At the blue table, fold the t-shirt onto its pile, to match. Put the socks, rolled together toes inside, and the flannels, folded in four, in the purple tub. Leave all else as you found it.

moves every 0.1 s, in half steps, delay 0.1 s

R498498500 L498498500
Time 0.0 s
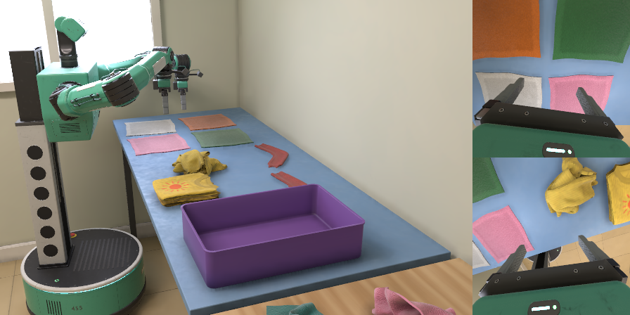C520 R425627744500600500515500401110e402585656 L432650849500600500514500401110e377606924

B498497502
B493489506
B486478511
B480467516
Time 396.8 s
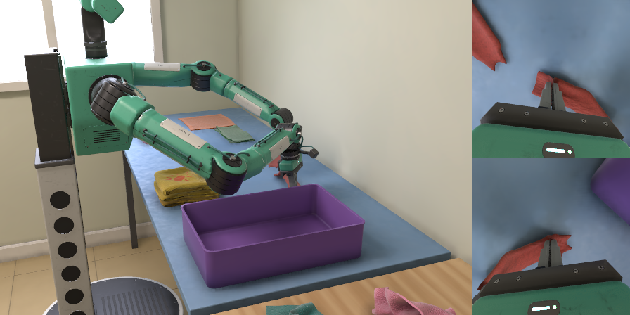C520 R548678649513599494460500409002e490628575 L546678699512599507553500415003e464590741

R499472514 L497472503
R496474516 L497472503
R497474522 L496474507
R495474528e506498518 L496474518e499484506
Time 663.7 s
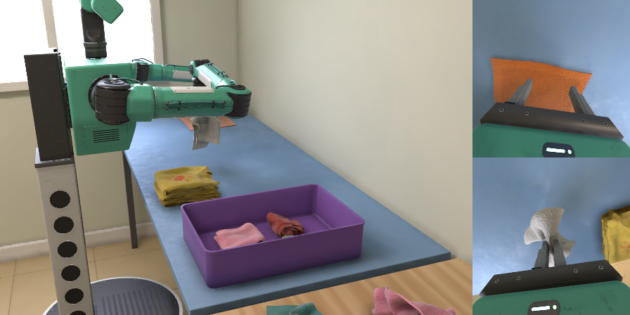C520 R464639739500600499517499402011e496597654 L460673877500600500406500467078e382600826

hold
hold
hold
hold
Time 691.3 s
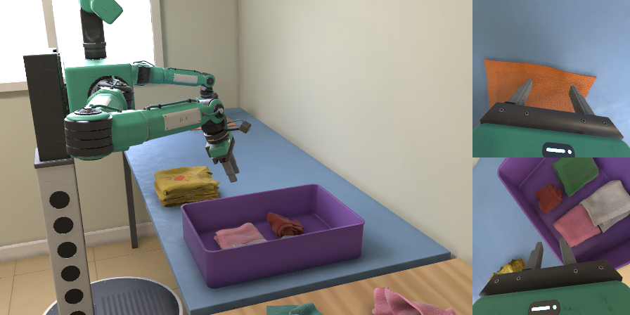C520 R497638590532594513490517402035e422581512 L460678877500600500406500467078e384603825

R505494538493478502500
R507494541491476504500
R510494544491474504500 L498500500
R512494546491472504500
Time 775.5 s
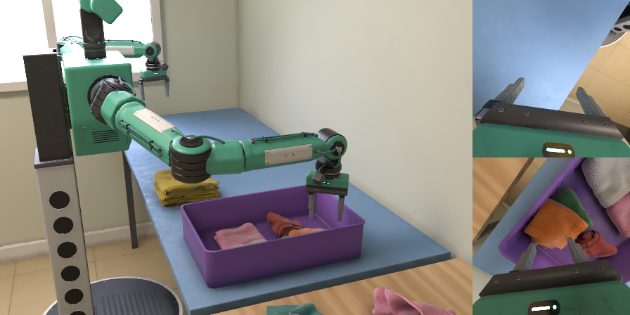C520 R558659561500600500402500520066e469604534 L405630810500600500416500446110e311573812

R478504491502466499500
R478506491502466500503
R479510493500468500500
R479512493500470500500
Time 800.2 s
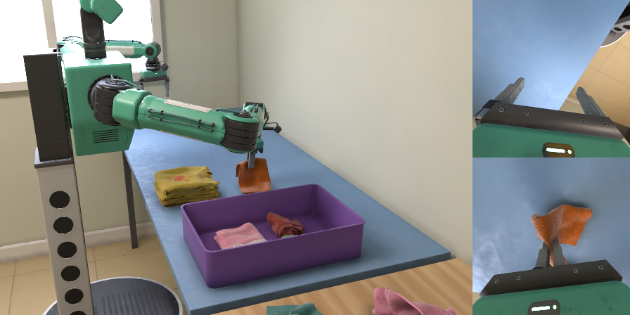C520 R510667678494598518532519407008e500601577 L405630811500600500416500446110e311573812

R504526484496500499500
R503522488493500496500
R502520490493500496500
R502518492493500496500
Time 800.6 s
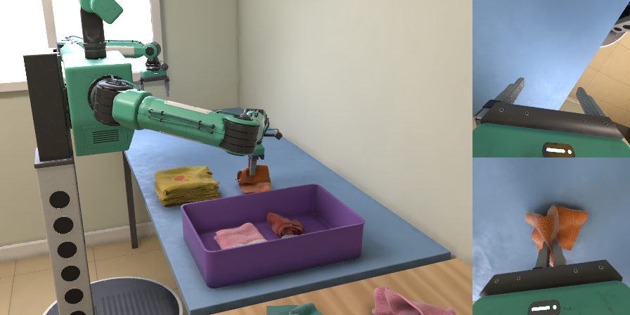C520 R511672675496599513532514406008e500603578 L405630811500600500416500446110e311573812

R500516492491500496500
R500516492490500498500
R501516494490500498500
R499514494493500496500
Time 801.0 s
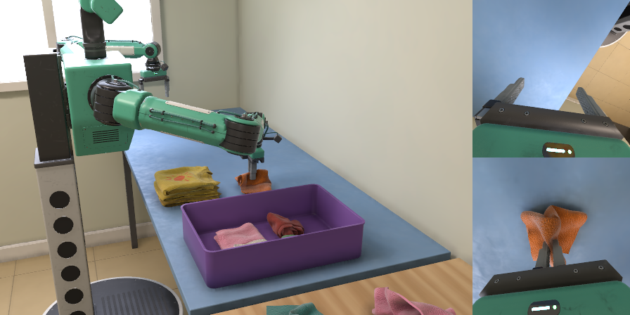C520 R511676674497600507533507406008e501604581 L405630811500600500416500446110e311573812

R499512496493500496500
R499512496492500498500
R499512496492500498500
R499510496494500499500
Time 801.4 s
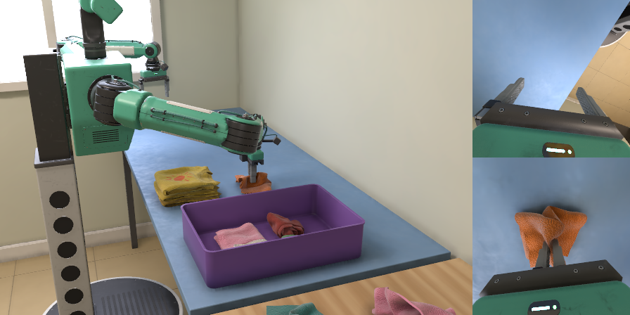C520 R511679674499600502533502406008e501604583 L404630811500600500416500446110e311573812

R499506498
hold
R499504496
hold
R499502498
R497494503
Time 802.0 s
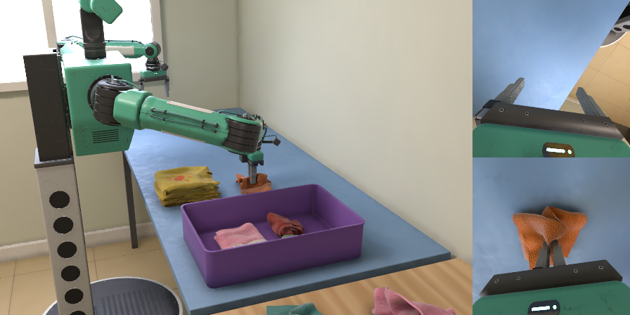C520 R511679674500600501533501406008e502604584 L404630811500600500416500446110e311573812

R496486509498500500500
R492484515
R491486520
R488492526
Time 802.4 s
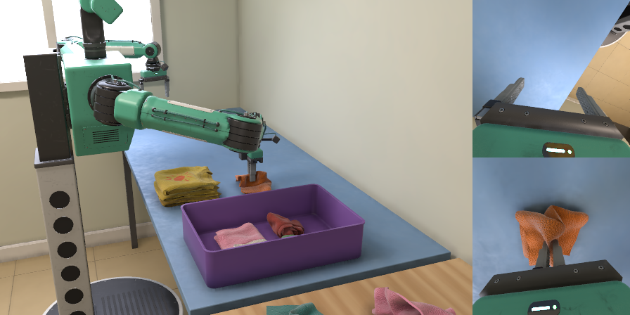C520 R510677676500600500533500405008e502604587 L405630811500600500416500446110e311573812

R486498532e508500537
R485502537e508500543
R484502541
R484502539
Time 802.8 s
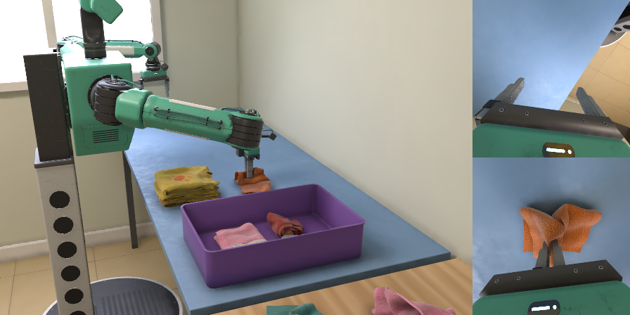C520 R508677684500600500533500406008e504604595 L405630811500600500416500446110e311573812

R485504537
R485506537
R488508534
R489508530
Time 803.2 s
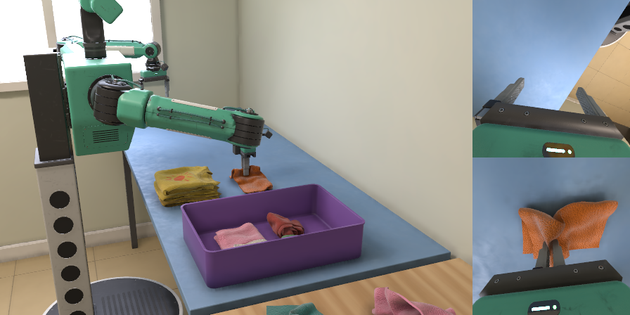C520 R505678693500600500533500405008e505606604 L405630811500600500416500446110e311573812

R488510526
R489510522
R492508517
R496502509
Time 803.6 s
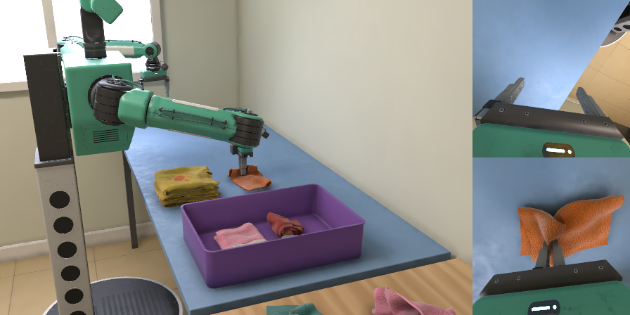C520 R503681699500600500533500405008e504608609 L405630811500600500416500446110e311573812

R498500501
hold
hold
R499500498500500500510
R499500498500500500508
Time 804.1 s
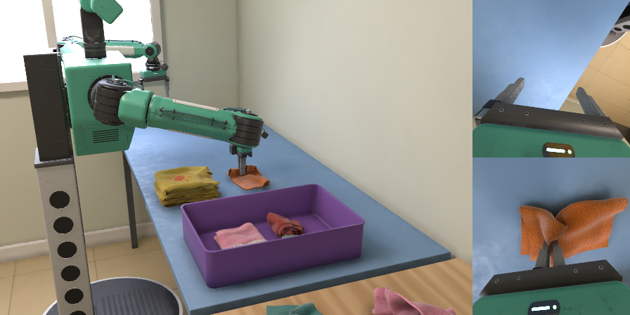C520 R502681700500600500533500405011e504608610 L405630811500600500416500446110e311573812

hold
R500498498
R500498498500500500511
hold
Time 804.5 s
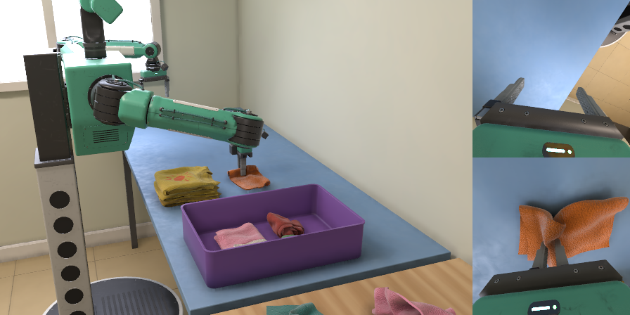C520 R502681700500600500533500406026e504608610 L405630811500600500416500446110e311573812

hold
hold
R499500498500500498511
hold
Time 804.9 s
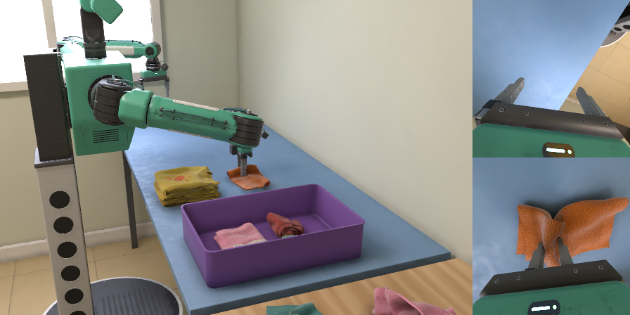C520 R502681700500600500533499405038e504608610 L405630811500600500416500446110e311573812

hold
hold
R499500498500500500512
hold
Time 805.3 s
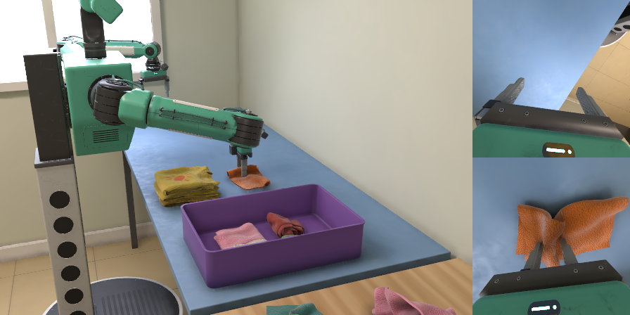C520 R502681700501600500533499406050e504609610 L405630811500600500416500446110e311573812

hold
hold
R499498498500500500511
R499500498
hold
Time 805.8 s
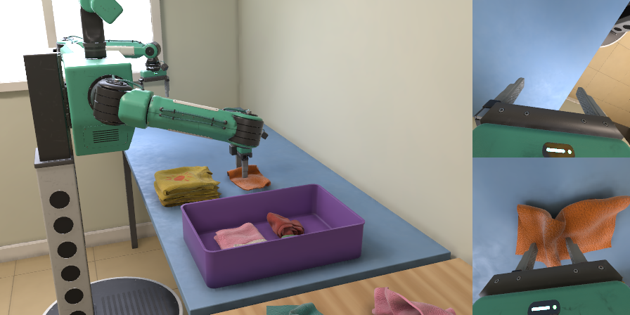C520 R502681700500600499533499406061e504609610 L405630811500600500416500446110e311573812

hold
R500498500500500500511
R500500500
R499500498
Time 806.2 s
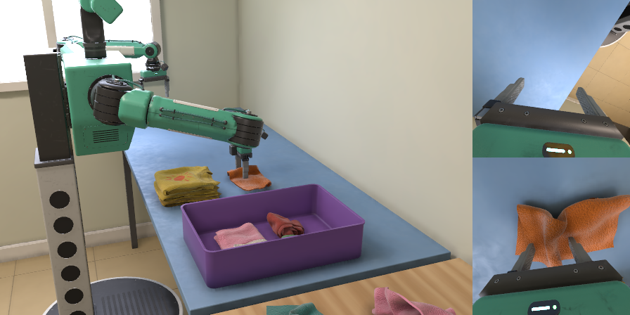C520 R502682700500600499533499406072e504609610 L405630811500600500416500446110e311573812

hold
R499494498e502492500
R499486498e503486503
R499478498
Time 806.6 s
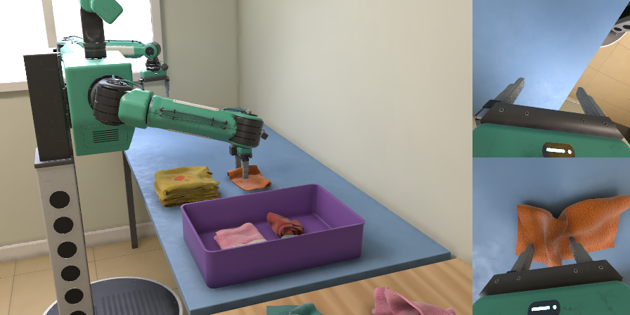C520 R502681700500600499533499405072e505607610 L405630811500600500416500446110e311573812

R499476498
R500472498
R500468498
R499472498
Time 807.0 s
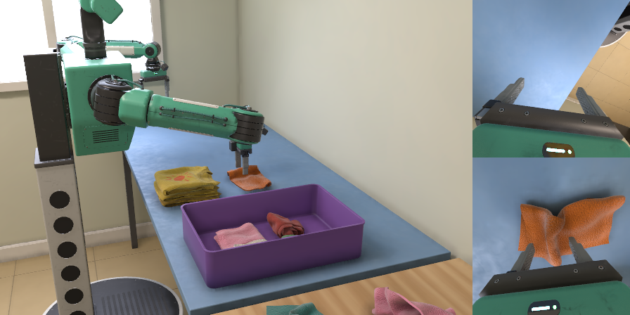C520 R502676700500600499533499406072e505604610 L405630811500600500416500446110e311573812

hold
hold
hold
R504502499502500500495
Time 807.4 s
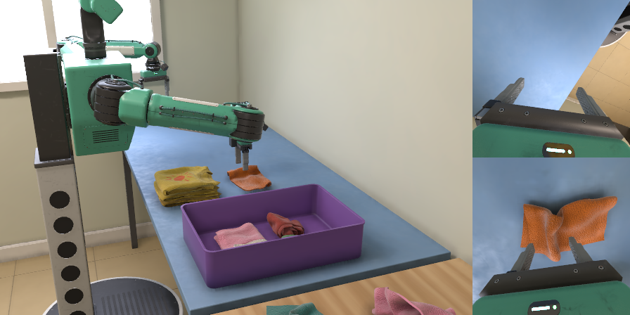C520 R502673700500600499533499405072e505604609 L405630811500600500416500446110e311573812

R511506498502500500487
R515510497
R515514497
R509516498
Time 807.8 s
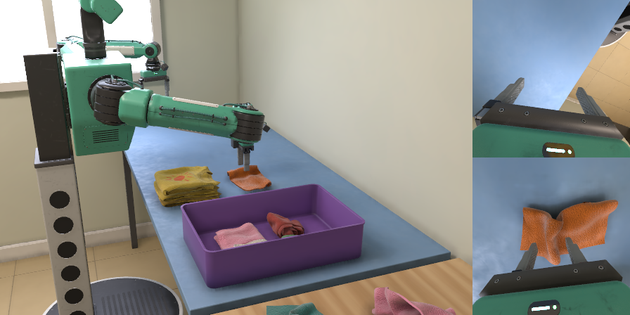C520 R505675700500600500533500405059e505605609 L405630811500600500416500446110e311573812

R504518499
R502518499
R500520498500500500497
R499518498
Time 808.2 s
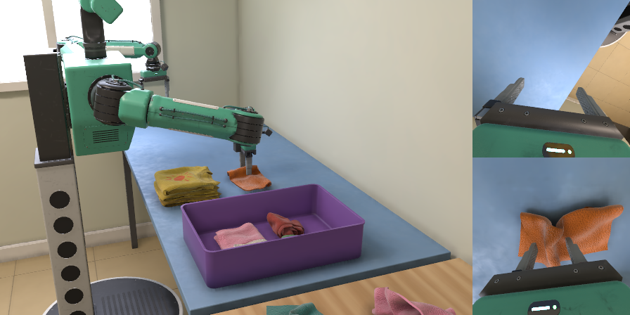C520 R506680700500600500533500406059e505608610 L405630811500600500416500446110e311573812

R499514498
R500508498
hold
hold
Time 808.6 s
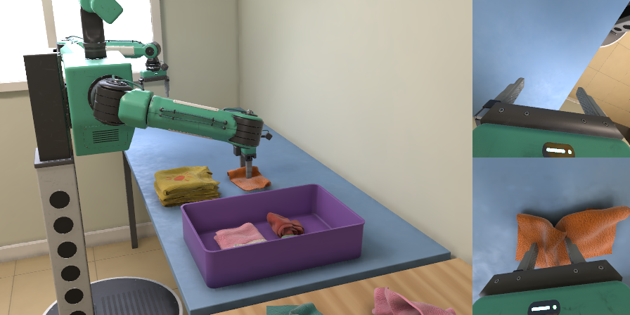C520 R506683700500600500533500405056e504609610 L405630811500600500416500446110e311573812

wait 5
R499500498
hold
hold
hold
R500502498502500500508
hold
R499500498
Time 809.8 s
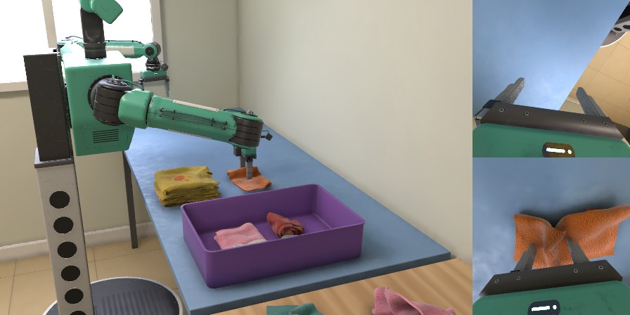C520 R506683700500600500533500405064e504609610 L404630811500600500416500446110e311573812

hold
R499500498500500500508
hold
hold
hold
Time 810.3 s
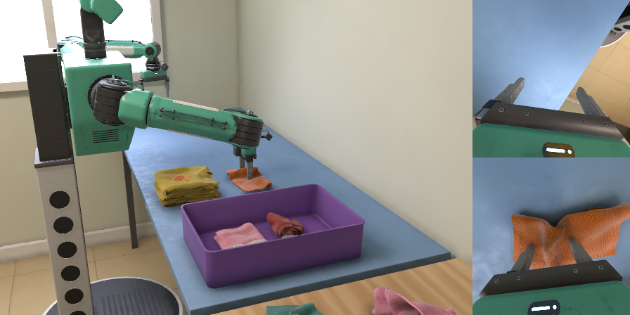C520 R506683700500600500533500405072e504609610 L405630811500600500416500446110e311573812

R499502498500500500507
hold
R500500498
hold
R499500498502500500508
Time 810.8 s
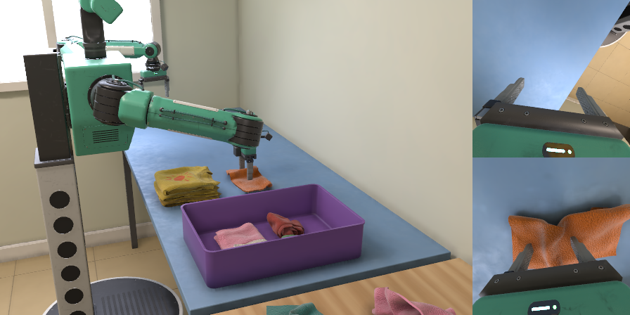C520 R506683700500600500533500406079e504609610 L404630811500600500416500446110e311573812

hold
hold
hold
R499500498500500500508
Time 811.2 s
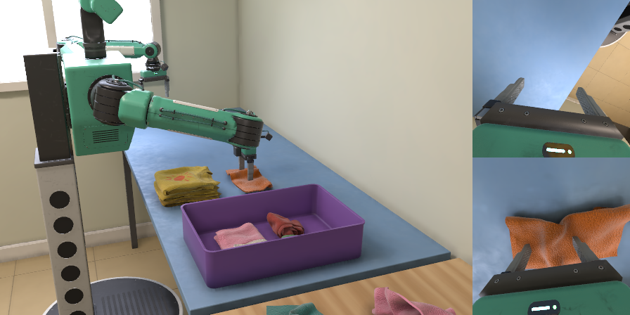C520 R506683700500600500533500406087e504609610 L405630811500600500416500446110e311573812

hold
hold
R499502498
hold
R499500498
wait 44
R500502498502500500507
hold
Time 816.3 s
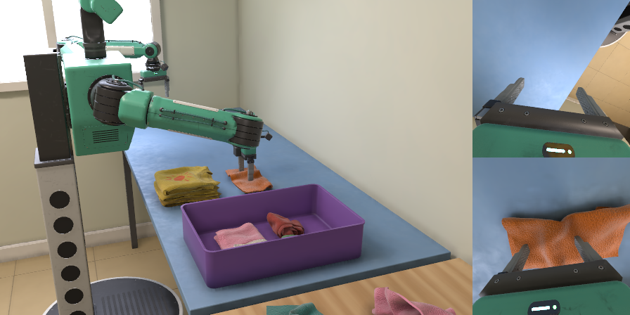C520 R506683700500600500533500406095e504609610 L404630811500600500416500446110e311573812

R499500498
hold
hold
R499498498
R499498498500500500508
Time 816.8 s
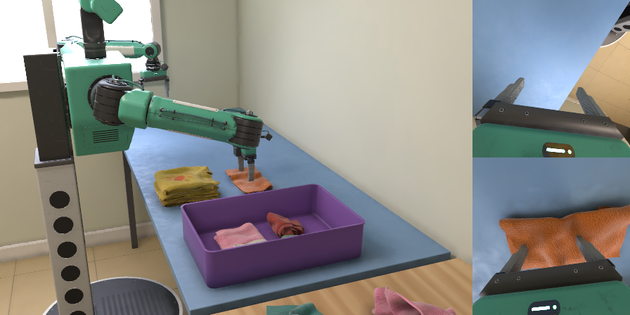C520 R506683700500600500533500406102e504609610 L405630811500600500416500446110e311573812

hold
R500500498
hold
R499502498
hold
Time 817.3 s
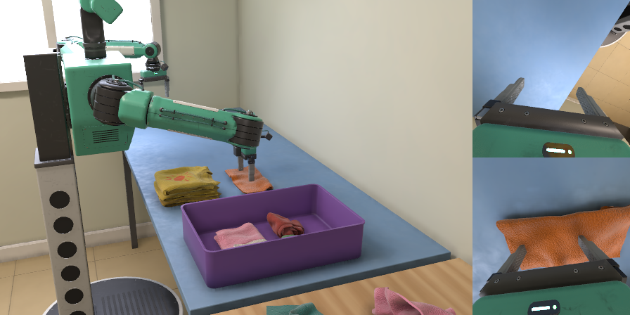C520 R506683700500600500533500406110e504609610 L404630811500600500416500446110e311573812

R499500498
hold
hold
hold
hold
hold
R499502498
hold
R499500498
hold
hold
hold
R499502498
hold
R499500498
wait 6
R499502498
hold
hold
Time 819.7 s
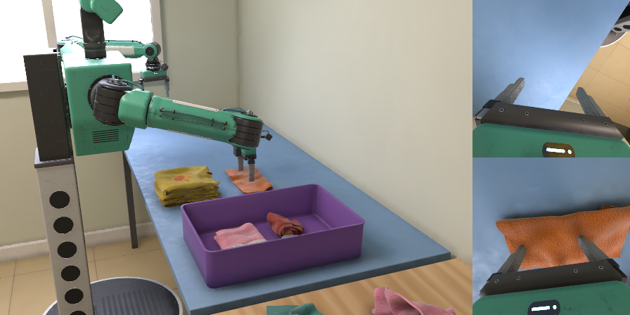C520 R506683700500600500533500406110e504609610 L405630811500600500416500446110e311573812

R499500498
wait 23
R499488498
R497478495
R495468495
R495462495
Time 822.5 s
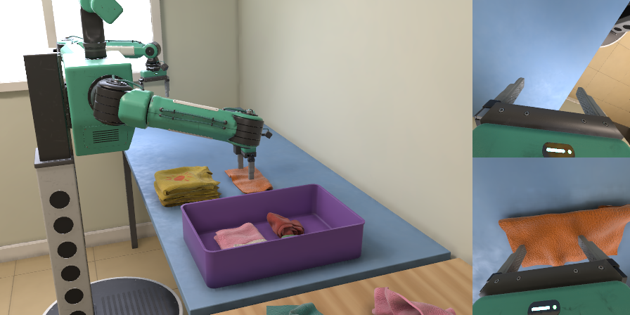C520 R506679700500600500533500406110e505608609 L405630811500600500416500446110e311573812

R495464495
R495472495500500502500
R497482497
hold
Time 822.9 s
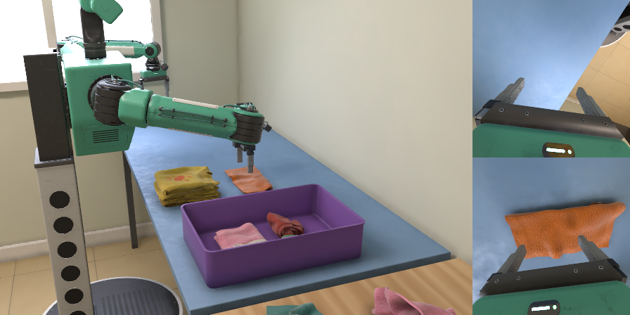C520 R505673699499600500533500406110e505605608 L404630811500600500416500446110e311573812

hold
hold
R501508486502502500483
R502516474502504499466
R504518468500504498500
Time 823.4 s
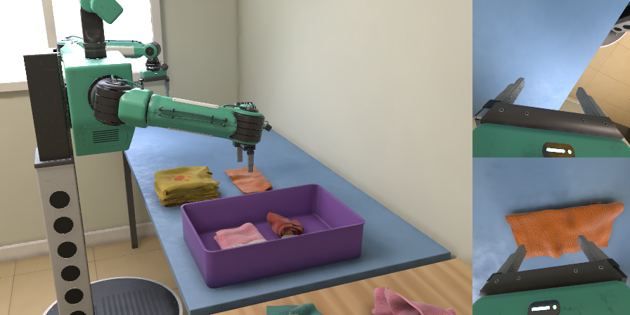C520 R505674698499600500532501405097e505606605 L405630811500600500416500446110e311573812

R503516472
R500510484500502500500
hold
hold
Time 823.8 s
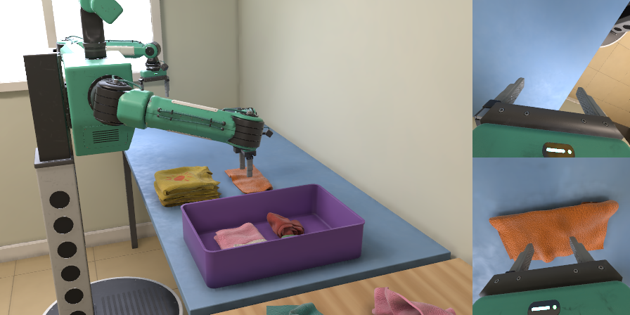C520 R506677693500600500530500405076e504607602 L405630811500600500416500446110e311573812

R499508496
R499518494e500504502
R499522494
R501518496
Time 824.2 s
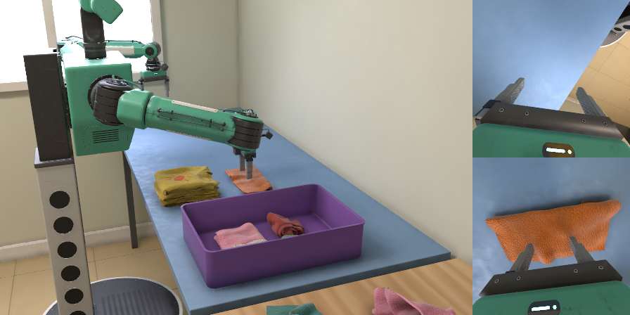C520 R506680693500600500530500405076e504608602 L405630811500600500416500445110e311573812

R499512498
hold
hold
hold
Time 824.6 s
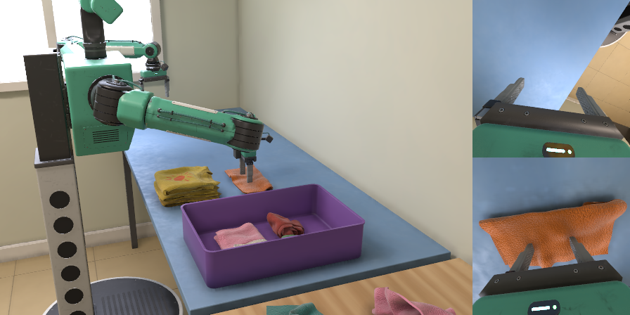C520 R506682693500600500530500405076e504609602 L405630811500600500416500446110e311573812

R499500498
R499504498
R499506498
R499504498
R499504498
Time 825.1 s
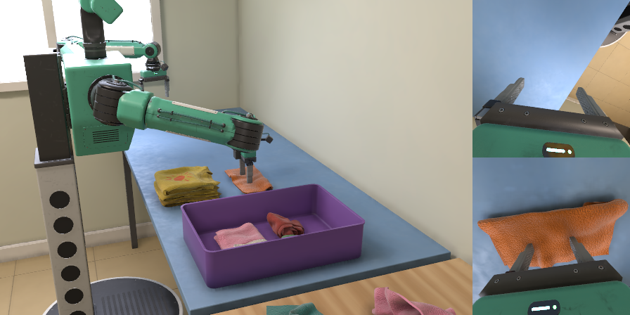C520 R506683693500600500530500405076e504609602 L404630811500600500416500446110e311573812

hold
R499504498500500500490
hold
R499504498
hold
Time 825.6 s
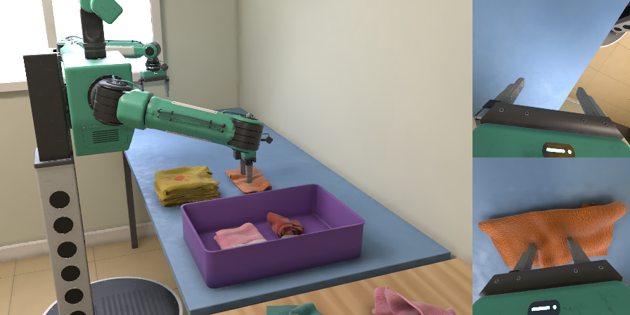C520 R506683693500600500530500405066e504609602 L404630811500600500416500446110e311573812

R499504498502500500490
R499506498502500500490
hold
R499504498
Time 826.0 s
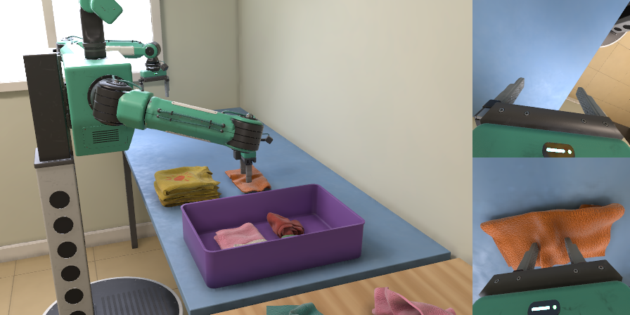C520 R506683693501600501530500405056e504609602 L404630811500600500416500446110e311573812

R499504498500500502491
hold
R499504498500500500503
hold
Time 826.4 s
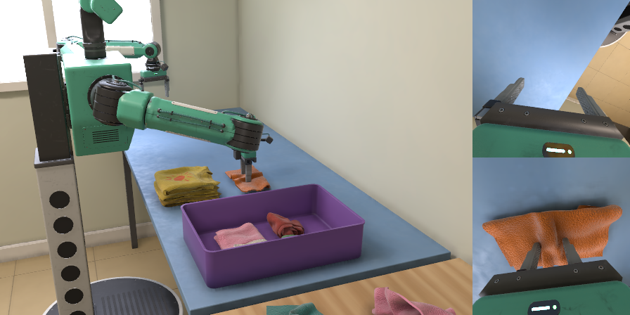C520 R506683693500600500530500405050e504609602 L405630811500600500416500446110e311573812

R499504498502500500490
R499504498502500500490
hold
R499506498
R499506498500500502490
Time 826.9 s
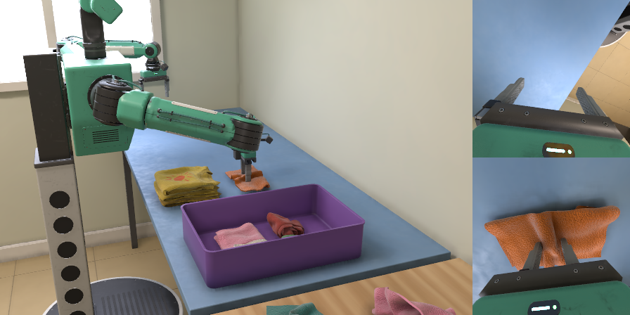C520 R506683693500600501530501405041e504610602 L404630811500600500416500446110e311573812

R499504498500500502490
R499504498500500500500
R499506498
R499506498500500500491
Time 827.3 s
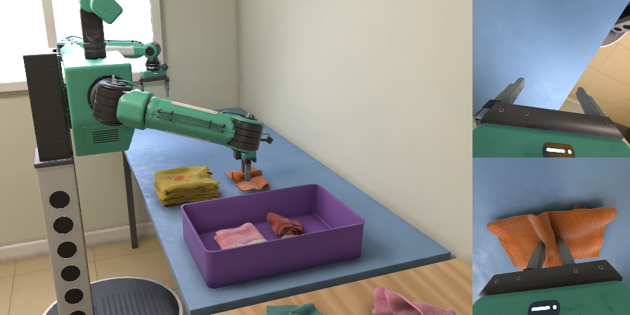C520 R506683693500600500530500405031e504610602 L404630811500600500416500446110e311573812

hold
R499504496
hold
R499506498502500500491
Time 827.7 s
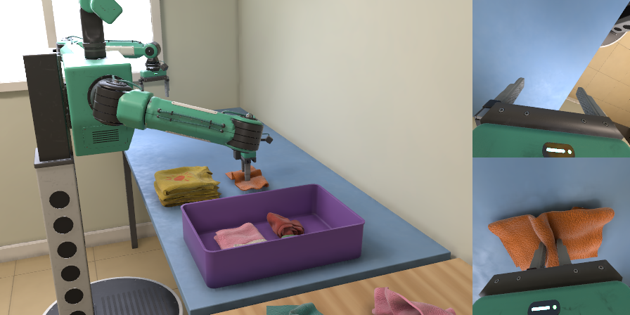C520 R506683693500600500530500405023e504610602 L404630811500600500416500446110e311573812

hold
R499504496
hold
R499506498500500502492
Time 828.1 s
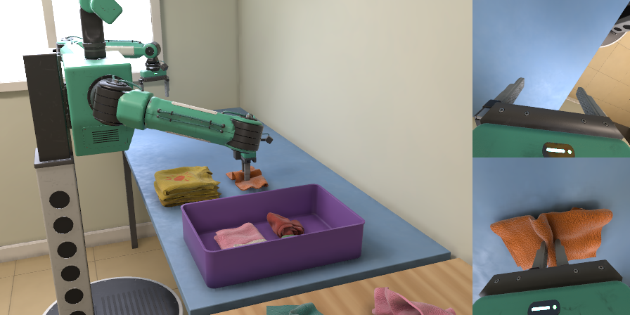C520 R506683693500600501530501405016e504610602 L404630811500600500416500446110e311573812

hold
hold
R499504496500500500500
R499504496500500500494
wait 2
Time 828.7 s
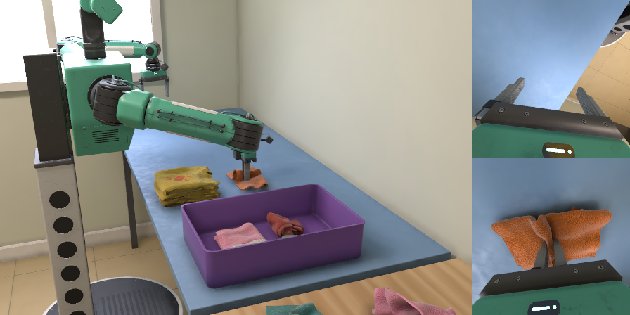C520 R506683693500600501530501405012e504610602 L404630811500600500416500446110e311573812

R499506498
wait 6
R499490498
R499480496
R499472496
R499464498
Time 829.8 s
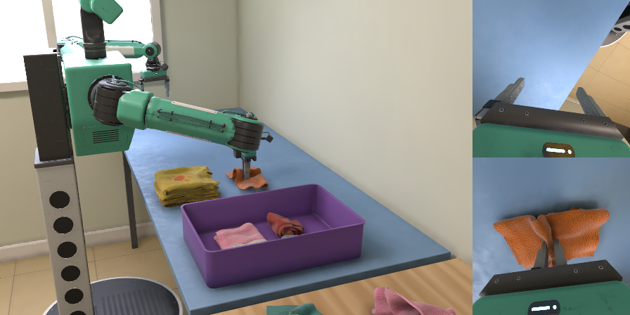C520 R506681692500600501530501405012e504608601 L405630811500600500416500446110e311573812

R499456498498500500500
R501452496
R501452496
R501450494500502500500
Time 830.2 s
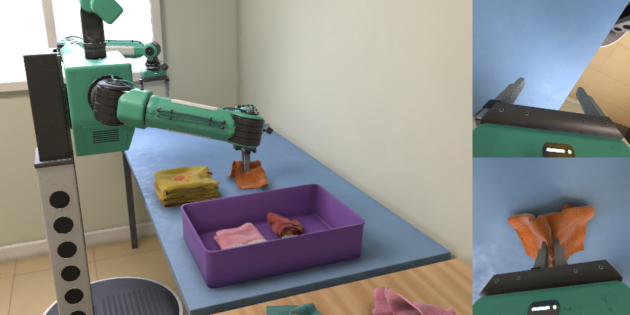C520 R506672692500600500530500405012e505604601 L404630811500600500416500446110e311573812

R502448492500504500500e504470499
R504450491500506500500
R505452489500508500500
R505454489500508500500
